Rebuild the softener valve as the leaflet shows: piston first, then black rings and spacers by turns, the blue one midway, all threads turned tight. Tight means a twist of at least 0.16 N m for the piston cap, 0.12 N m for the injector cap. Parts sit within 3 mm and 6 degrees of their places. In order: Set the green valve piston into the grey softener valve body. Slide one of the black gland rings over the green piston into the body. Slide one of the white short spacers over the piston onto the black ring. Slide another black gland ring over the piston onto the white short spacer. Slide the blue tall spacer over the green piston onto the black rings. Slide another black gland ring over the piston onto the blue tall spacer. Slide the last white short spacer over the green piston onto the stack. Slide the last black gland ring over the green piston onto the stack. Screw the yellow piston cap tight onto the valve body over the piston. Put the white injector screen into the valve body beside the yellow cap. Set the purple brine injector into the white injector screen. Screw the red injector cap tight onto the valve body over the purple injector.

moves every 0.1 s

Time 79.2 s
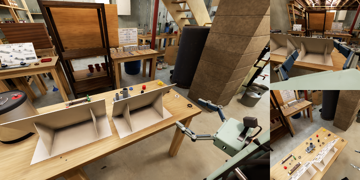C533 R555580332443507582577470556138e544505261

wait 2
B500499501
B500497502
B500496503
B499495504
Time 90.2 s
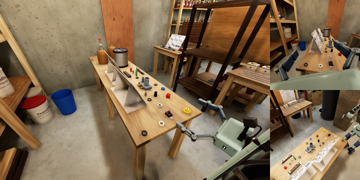C533 R555580332443507582577470556138e544505261

B499486511
B499485512
B499483512
B499482513
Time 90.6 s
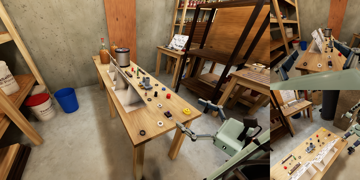C533 R555580332443507582577470556138e544505261

B499481514
B499480515
B499479516
B499478517
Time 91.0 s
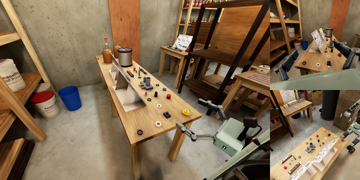C533 R555580332443507582577470556138e544505261

B499476517
B498475518
B498474519
B498474520
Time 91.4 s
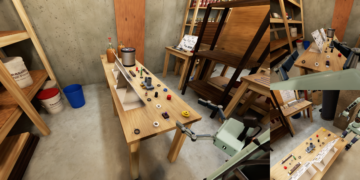C533 R555580332443507582577470556138e544505261

B499473520
B499472521
B499471521
B498470522
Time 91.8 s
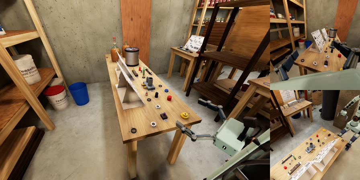C533 R555580332443507582577470556138e544505261

B498468523
B498467524
B498467524
B498467525
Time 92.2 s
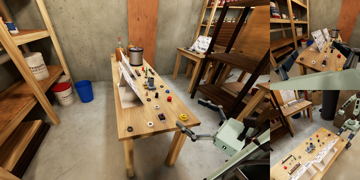C533 R555580332443507582577470556138e544505261

B499467525
B499466525
B498465526
B498464527
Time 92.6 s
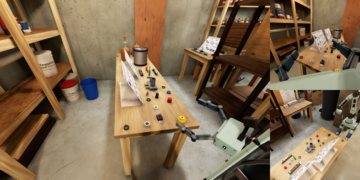C533 R555580332443507582577470556138e544505261

B498463527
B498463527
B498462528
B498461529
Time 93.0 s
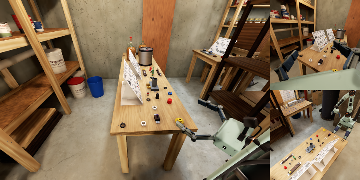C533 R555580332443507582577470556138e544505261

B498461528
B498461528
B498461529
B499461529
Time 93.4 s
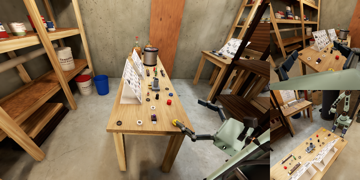C533 R555580332443507582577470556138e544505261

B499460530
B498459530
B498459530
B498459530
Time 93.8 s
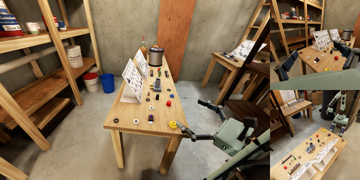C533 R555580332443507582577470556138e544505261

B498460530
B498460530
B498459530
B498458530
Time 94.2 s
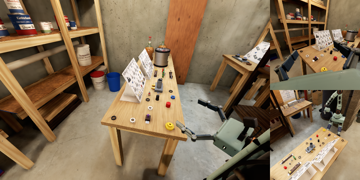C533 R555580332443507582577470556138e544505261

B498459530
B498459531
B498460530
B498460530
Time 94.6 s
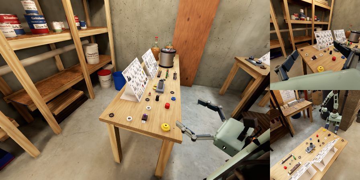C533 R555580332443507582577470556138e544505261

B498459530
B498459529
B498460529
B499461529
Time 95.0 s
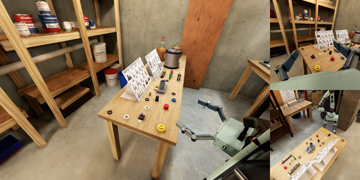C533 R555580332443507582577470556138e544505261

B499461529
B498461529
B498461529
B498462528
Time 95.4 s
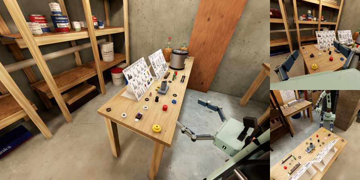C533 R555580332443507582577470556138e544505261

B498462528
B498463527
B498464527
B498465526
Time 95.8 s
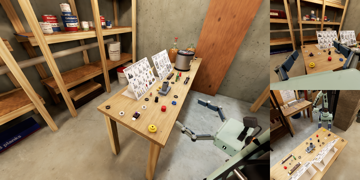C533 R555580332443507582577470556138e544505261

B498464526
B499465525
B499467525
B498467525
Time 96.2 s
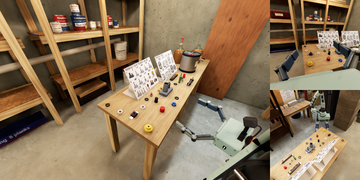C533 R555580332443507582577470556138e544505261

B498468524
B498468523
B498469522
B498471522
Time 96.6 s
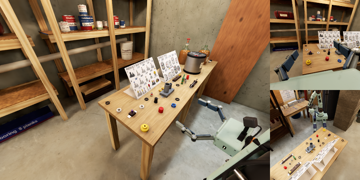C533 R555580332443507582577470556138e544505261

B499472521
B499472520
B499472520
B498474519
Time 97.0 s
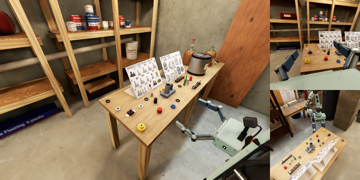C533 R555580332443507582577470556138e544505261

B498476519
B499477518
B499477516
B499478516
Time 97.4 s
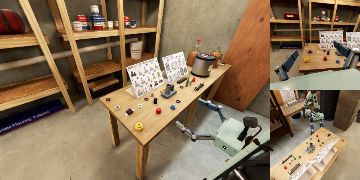C533 R555580332443507582577470556138e544505261

B499479515
B499481514
B499481514
B499483513
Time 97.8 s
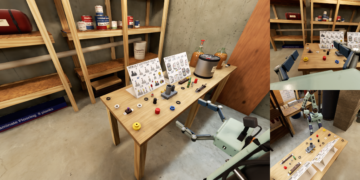C533 R555580332443507582577470556138e544505261

B499484512
B499485511
B499486510
B499487509
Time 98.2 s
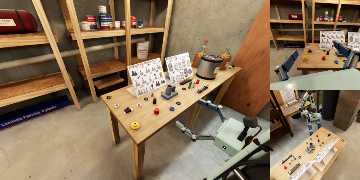C533 R555580332443507582577470556138e544505261

B499489508
B499490508
B499491507
B499493505
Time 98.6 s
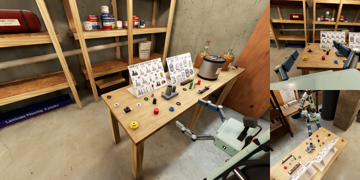C533 R555580332443507582577470556138e544505261

B500494504
B500495504
B500496503
hold
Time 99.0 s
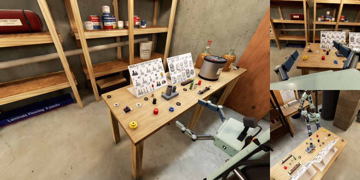C533 R555580332443507582577470556138e544505261

B500499501
B501498503
B503494507
B505489513
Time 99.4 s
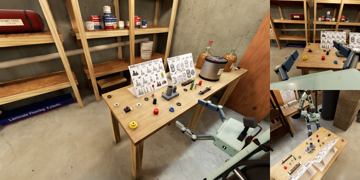C533 R555580332443507582577470556138e544505261

B508484520
B510480526
B512476531
B515472536
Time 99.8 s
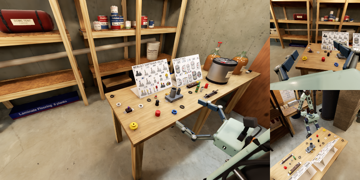C533 R555580332443507582577470556138e544505261

B516469539
B518467542
B518466544
B519465546
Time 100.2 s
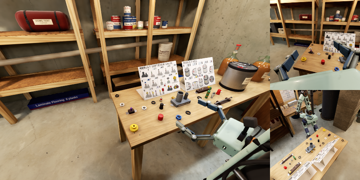C533 R555580332443507582577470556138e544505261

B519464547
B519465546
B518467543
B517469540
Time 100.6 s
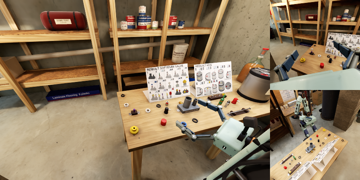C533 R555580332443507582577470556138e544505261

B515471537
B513474534
B511478529
B509482523
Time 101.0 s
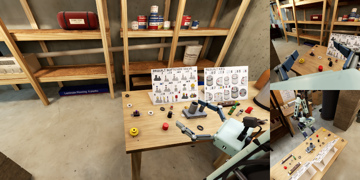C533 R555580332443507582577470556138e544505261

B507487516
B504492510
hold
hold
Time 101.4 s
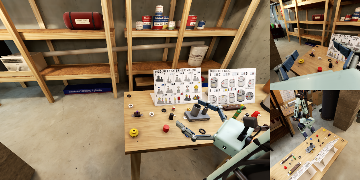C533 R555580332443507582577470556138e544505261

hold
hold
hold
B503498500
B510491500
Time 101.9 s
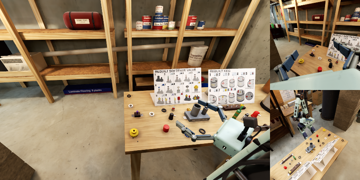C533 R555580332443507582577470556138e544505261

B519482500
B526477500
B527476500
B523479500
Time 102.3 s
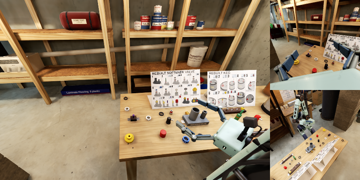C533 R555580332443507582577470556138e544505261

B515486500
hold
hold
hold
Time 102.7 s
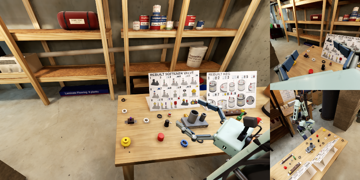C533 R555580332443507582577470556138e544505261

hold
hold
R510502504497502500496
R522504508492504501487
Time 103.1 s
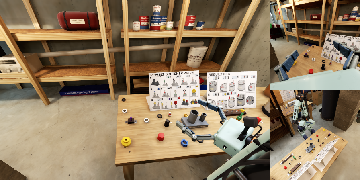C533 R557581333444508582578471556138e544505261

R535505512488506501500
R543507515485507501486
R548508517484509501500
R548508518484509501488
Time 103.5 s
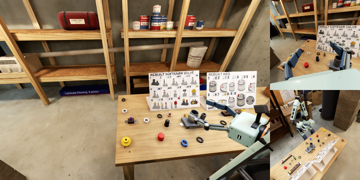C533 R575584339452525584584485553117e547506262

R547508517484510501500
R548510517484511501488
R549511517485512500500
R548512516486513500489
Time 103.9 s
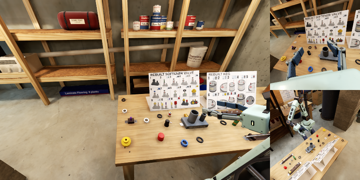C533 R596588347463544582591498542100e553507264

R547512516486513500500
R548513517486513500488
R548513516486514500500e518507508
R549513516486514499488
